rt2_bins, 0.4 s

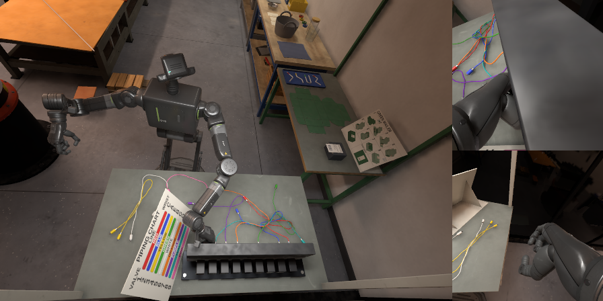R 371 -371 1163, 6 35 -93, 99 -17 0, 14, tips 18 26 106, 17 68 108, 6 44 74, -10 40 66, -22 40 59. L 643 311 894, 37 -15 -92, 20 -95 24, 2, tips 19 -34 106, 18 -57 108, 7 -45 63, -10 -44 55, -22 -42 50. Base. Camera 846 277 2057, -58 5 -81, -12 98 15

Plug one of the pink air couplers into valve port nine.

0 127 128 128 128 128 128 216 128 128 128 128 128 128 128 128 128 128 128 128 128 128 128 132 128 129 128 128 128 255 128 124 126 129 132 125 128 128 128 128 128 128 128 128 128 128 128 128
